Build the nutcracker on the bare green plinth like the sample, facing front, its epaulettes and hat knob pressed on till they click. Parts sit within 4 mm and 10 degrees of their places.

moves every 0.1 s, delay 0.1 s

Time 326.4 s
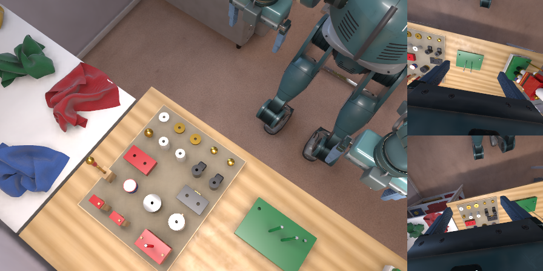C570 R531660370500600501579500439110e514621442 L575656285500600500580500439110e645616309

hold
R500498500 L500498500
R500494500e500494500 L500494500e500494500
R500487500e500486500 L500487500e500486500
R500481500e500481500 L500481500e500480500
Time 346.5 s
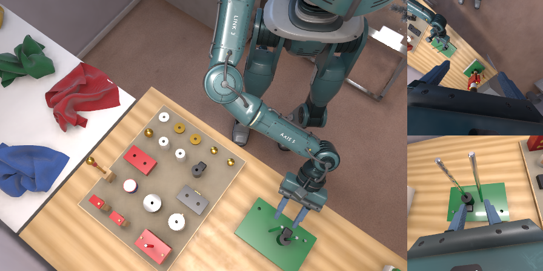C570 R555728273470572437411503545041e508664342 L624616282500600500599500490110e663577343

R457502524500486500500
R456502523501485500500
R456502523501485500500
R457501525500485500500
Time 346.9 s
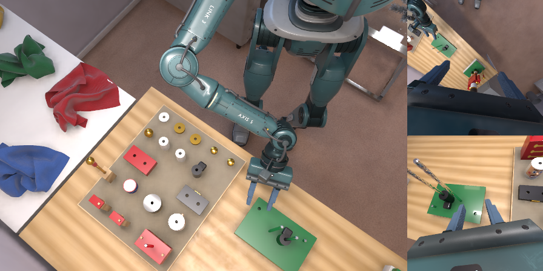C570 R537728283484571432404503526046e483659352 L624616282500600500599500490110e663577343

R457501526500485500503
R458500527500485500500
R458499528500485500500
R459499530500487500500
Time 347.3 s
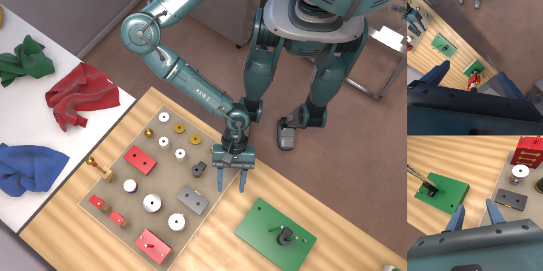C570 R518728294499571429400503504049e464651369 L624616282500600500599500490110e663577343

R460499531500488500500
R465501529500490500500
R472504524500493500500
R482510514501496500500
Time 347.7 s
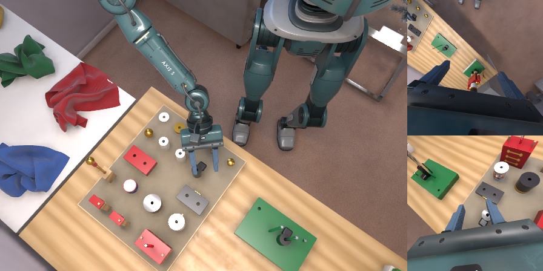C570 R501728307512570430401503486049e453643389 L624616282500600500599500490110e663577343

R491512505500498500500
R497508501500499500500
hold
hold
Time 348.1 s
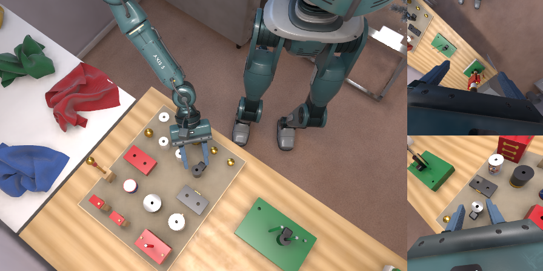C570 R496731311515571431402503481049e452643394 L624616282500600500599500490110e663577343

hold
R502506495
R502513490500499500500
R501516492
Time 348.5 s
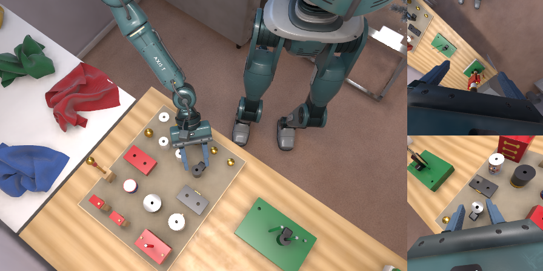C570 R497733309515571431402503481049e452643392 L624616282500600500599500490110e663577343

R500515496
R500513500
R500509500
R500504500
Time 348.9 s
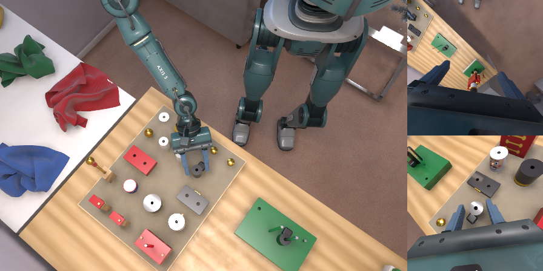C570 R497739308516571431402503481049e454648389 L624616282500600500599500490110e663577343

hold
R500500500
R500500500500500500472
hold
hold
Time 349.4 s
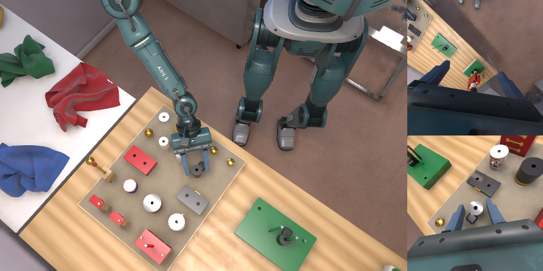C570 R497740308516571431402503481047e455649389 L624616282500600500599500490110e663577343

hold
hold
hold
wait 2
R500492500
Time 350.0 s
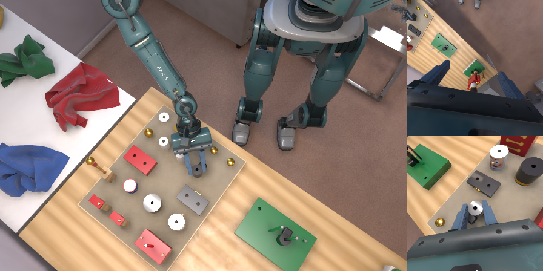C570 R497740308516571431402503481031e455649389 L624616282500600500599500490110e663577343

R502483499
R509479495
R518479491
R529478486
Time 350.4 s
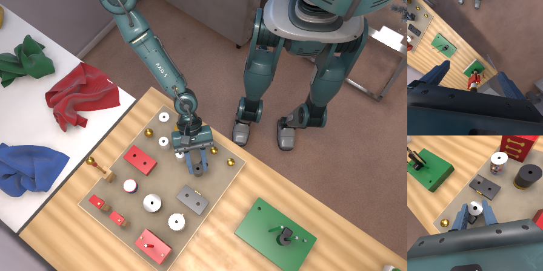C570 R498734307516571431402503481031e454645389 L624616282500600500599500490110e663577343

R537478483e508495473
R540476481
R540475480
R539474481
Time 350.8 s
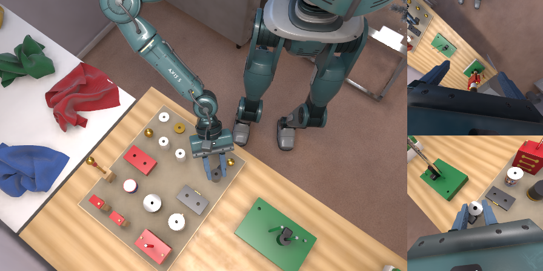C570 R513724300516571431402503480031e457643379 L624616282500600500599500490110e663577343

R537472481
R535470481499500500500
R534468480
R533467480
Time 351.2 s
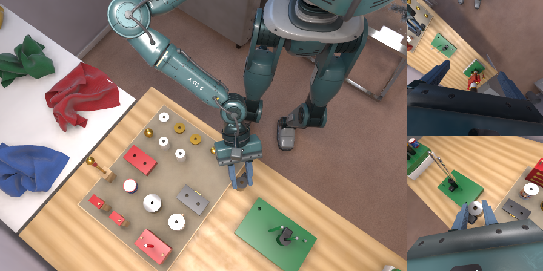C570 R529712292516571431402502480031e463640367 L624616282501600500599500490110e663577343

R531466479
R528468478
R524471478
R517479481
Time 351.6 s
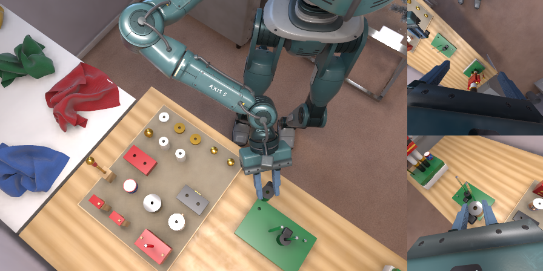C570 R543698283516571431402502480031e471635355 L624616282501600500599500490110e663577343

R509488485
R504494492
hold
R500500500
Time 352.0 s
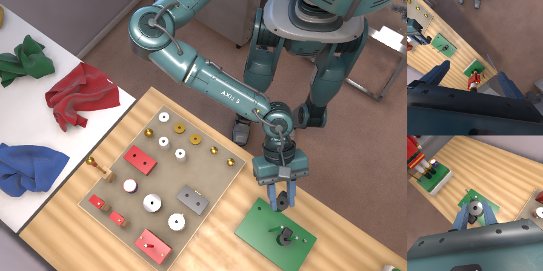C570 R548692277516571431402502480031e475631350 L624616282500600500599500490110e663577343

hold
hold
hold
R501500491
R503500481501500500500
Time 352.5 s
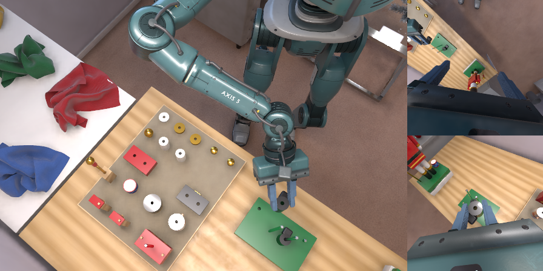C570 R548692276516571431402503480031e475631350 L624616282500600500599500490110e663577343

R505501475
R505501476
R503503482
R501505489
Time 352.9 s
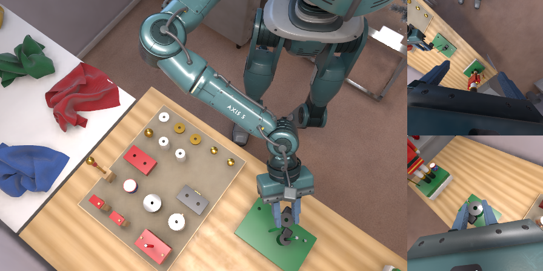C570 R550692266516571432402503480031e481631346 L624616282500600500599500490110e663577343

R500507495
R501506499
R501506500
R500505500
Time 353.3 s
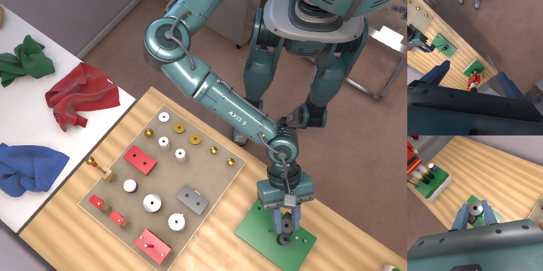C570 R550695264516571432402503480031e483633345 L624616282500600500599500490110e663577343

R499503500
hold
hold
hold
R500513500e503503498
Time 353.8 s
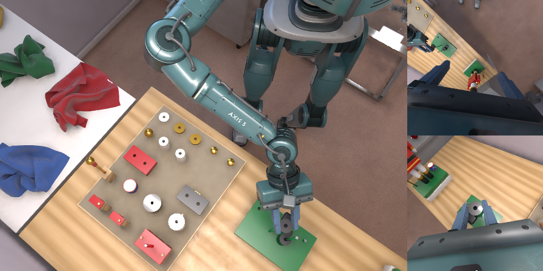C570 R550696264516571432402503480031e483633345 L624616282500600500599500490110e663577343

R500527500e506511497
R501538500e507521498
R500544500e508526499
R500547501e510531500
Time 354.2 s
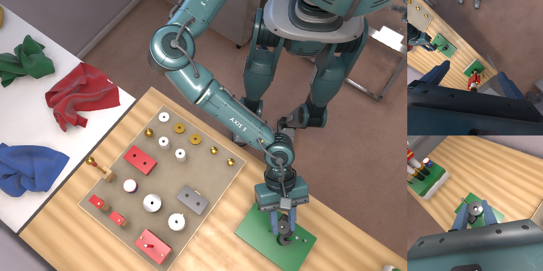C570 R550706264516571432402503480031e485638344 L624616282500600500599500490110e663577343

R500546501500499501500
R500544501
R500541501500500500500
R501531500
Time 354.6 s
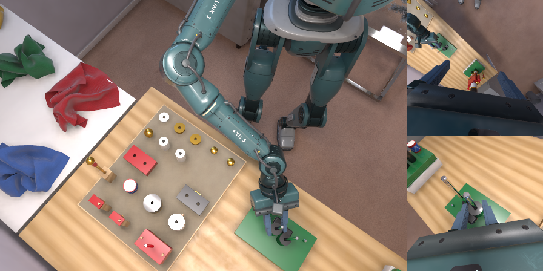C570 R550726265516571432402502480031e489650344 L624616282500600500599500490110e663576343

R500519500
R500509500
R500504501500500500510
R500501500500500500507
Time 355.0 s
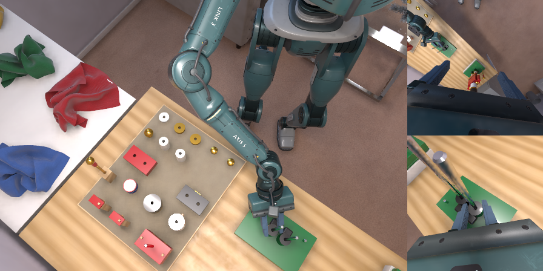C570 R550736265516571432402503480031e493657345 L624616282500600500599500490110e663577343

hold
hold
hold
hold
R499492507
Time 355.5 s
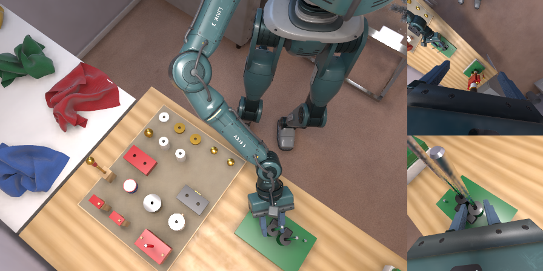C570 R550736265516571432402503480038e493657345 L624616282500600500599500490110e663577343

R497485515
R494484520500501500500
R490488524500503500503
R484496530500506500500
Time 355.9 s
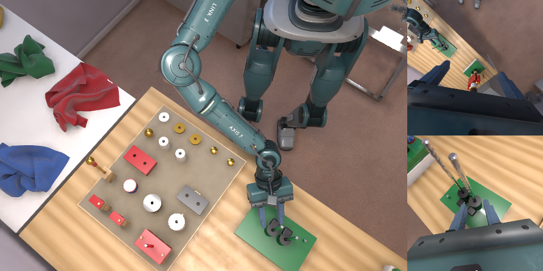C570 R548731271515571432402503481038e487655347 L624616282500600500599500490110e663577343

R477503537500509500509
R472508541500512500500
R470510543500514500514
R468510544500515500500
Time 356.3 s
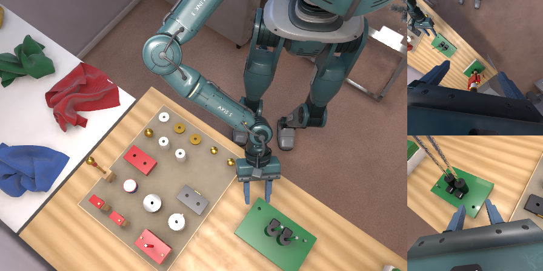C570 R538732287505571430400502496050e477656356 L624616282500600500599500490110e663577343

R467509543500516500500
R466508543500516500500
R466507543500517500500
R466505543500517500500
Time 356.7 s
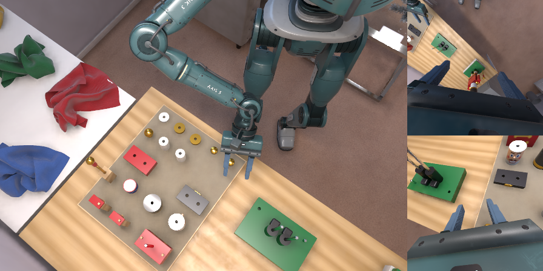C570 R523736306488571431402502520052e469660368 L624616282500600500599500490110e663577343

R466504543500516500500
R465502543500515500500
R465501543500514500500e485492525
R466501540500512501500
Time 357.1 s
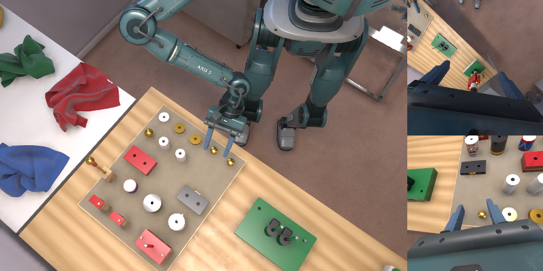C570 R508737325472571436409503542052e462660380 L624616282500600500599500490110e663577343

R469503534501509501500
R477507522501506500500
R486509511
R494507503500501500500
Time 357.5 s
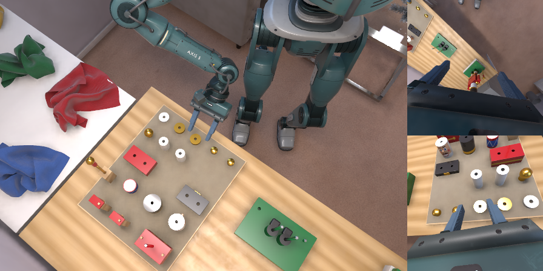C570 R497739338465572440415502553052e457656390 L624616282500600500599500490110e663577343

hold
R501500500
hold
hold
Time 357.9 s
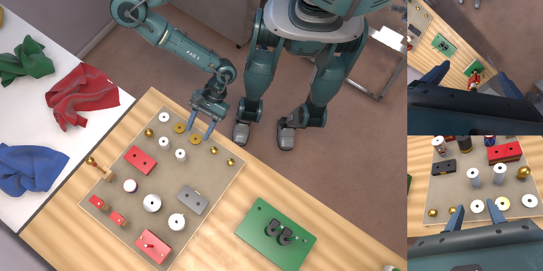C570 R496740338464572440415502553052e457657390 L624616282500600500599500490110e663577343

hold
R497505495
R494510492
R495513493
R498514497
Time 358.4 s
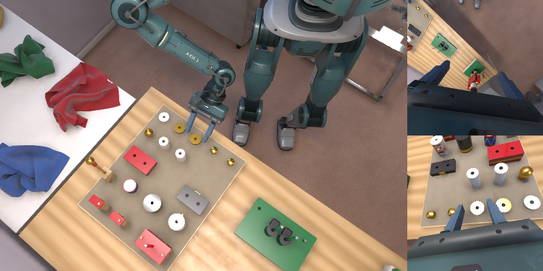C570 R495742336464572440415502553052e457657390 L624616282500600500599500490110e663577343

R500512499
R500509500
hold
hold
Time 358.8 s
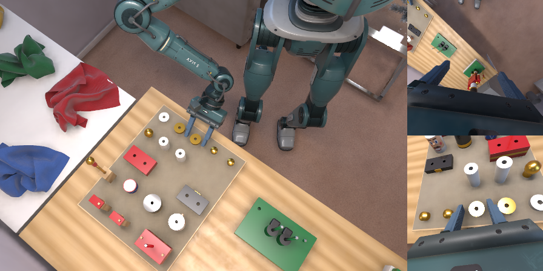C570 R494747335464572440415502553052e459660389 L624616282500600500599500490110e663577343

R500500500
R500500500500500500473
hold
hold
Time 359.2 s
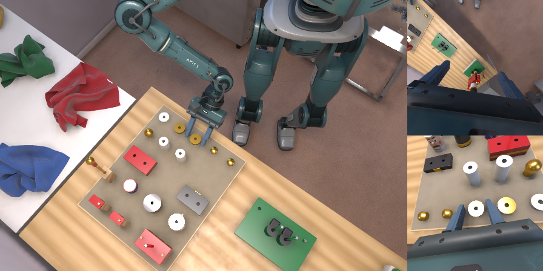C570 R494747336464572440415502553044e459660389 L624616282500600500599500490110e663577343

hold
hold
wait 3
R500491500
R502482499
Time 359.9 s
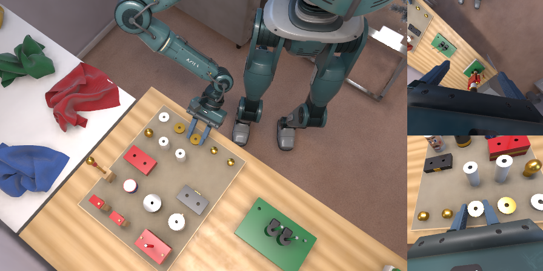C570 R494747336464572440415502553035e459660389 L624616282500600500599500490110e663577343

R507479494
R514480488
R525481480
R534482474e515510471
